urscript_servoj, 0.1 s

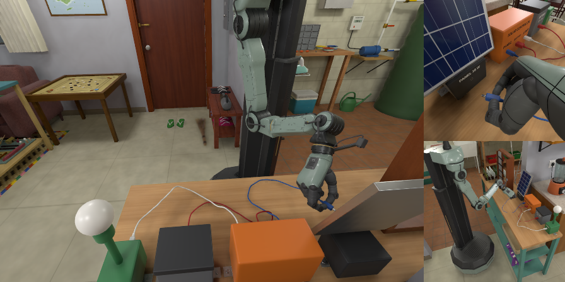R joints -76 12 106 -30 -92 95, 312 529 48, 0 51 -86, 95 -26 -15, 1, tips 22 41 128, 24 68 131, 8 54 76, -13 51 67. Torso joints 560. Base. Camera 837 583 557, -57 -62 -55, -73 68 -1
servoj([-1.3223, 0.2105, 1.8569, -0.5208, -1.5972, 1.6586])
rq_move(252)
set_thumb([0.022, 0.041, 0.128])
set_index([0.024, 0.068, 0.131])
set_middle([0.008, 0.054, 0.076])
set_ring([-0.013, 0.051, 0.067])
set_torso([0.560])
set_base([0.000, 0.000, 0.0000])

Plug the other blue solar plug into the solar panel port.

servoj([-1.3183, 0.2251, 1.8292, -0.5363, -1.6145, 1.6903])
rq_move(255)
set_thumb([0.023, 0.044, 0.127])
set_index([0.025, 0.065, 0.129])
set_middle([0.008, 0.053, 0.078])
set_ring([-0.013, 0.050, 0.069])
set_base([0.000, 0.000, 0.0003])
